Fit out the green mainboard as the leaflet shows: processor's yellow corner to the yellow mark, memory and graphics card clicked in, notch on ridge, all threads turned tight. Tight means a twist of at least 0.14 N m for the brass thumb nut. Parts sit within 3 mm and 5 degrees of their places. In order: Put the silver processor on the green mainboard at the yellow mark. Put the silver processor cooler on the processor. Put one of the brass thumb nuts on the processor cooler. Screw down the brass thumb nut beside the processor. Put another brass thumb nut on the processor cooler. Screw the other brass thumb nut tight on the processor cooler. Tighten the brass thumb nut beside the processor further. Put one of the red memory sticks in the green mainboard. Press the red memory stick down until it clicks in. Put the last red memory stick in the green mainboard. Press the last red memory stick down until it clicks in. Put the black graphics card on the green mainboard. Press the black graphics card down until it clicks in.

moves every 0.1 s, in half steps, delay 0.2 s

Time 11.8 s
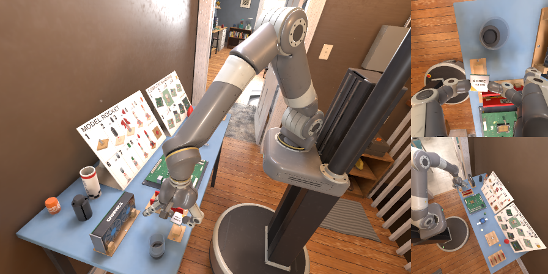C534 R492647350499600500410499544032t500471658i530606672m500526660r470600674e548507391

R509452547500568500500i500499501
R510460555500566500500
R511470563502566498500
R511478565502568498500i500500499m500492496
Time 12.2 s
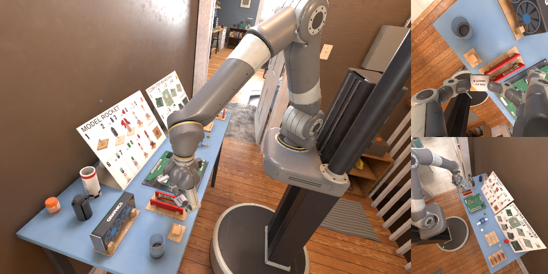C534 R493634358499600500444500583032t500471658i530608670m500526660r470598675e559500395

R512488567500568500500
R514492569500566500500i500500499
R514496569502566500500i500494503
R512500569502566500500i500492505
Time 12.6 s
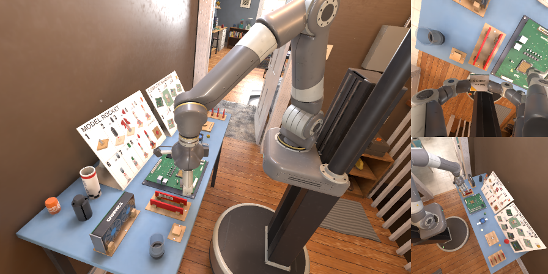C534 R496628372500600500494500600032t500471658i530606671m500526660r470598675e566495400

R514500569500566500500i500492504
R514500569500566500500
R514502569502566500500
R514506567502566498500i500497501
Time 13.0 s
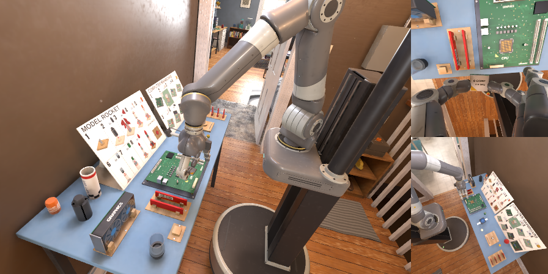C534 R498628386500600500538500592032t500471658i530601674m500526660r470598675e570492404

R514514567502566498500
R511522565502566500500
R511530561500566500500
R510538555500568500500
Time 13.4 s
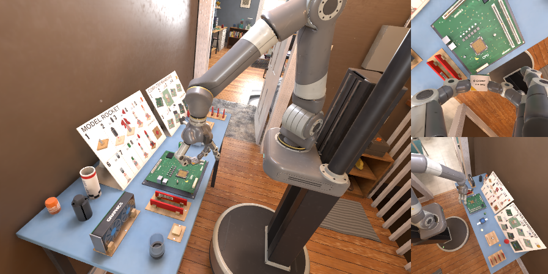C534 R501630403500600500583500556032t500471658i530596676m500526660r470598675e572491407

R510552549502568500500
R508562539502564500500
R507578527500554500500
R504586520500540502500e429546462
